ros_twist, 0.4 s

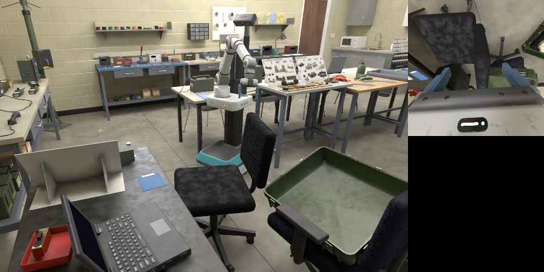R 468 516 1004, 32 18 -93, -74 66 -12, 110. Base. Camera 1978 1398 1448, -70 -60 -39, -64 77 -1

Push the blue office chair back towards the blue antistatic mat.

twist: {linear: {x: -0.039, y: -0.057, z: 0.023}, angular: {x: 0.00, y: 0.00, z: 0.00}}
gripper: {position: 0.110}
cmd_vel: {linear: {x: 0.000, y: 0.000}, angular: {z: 0.000}}
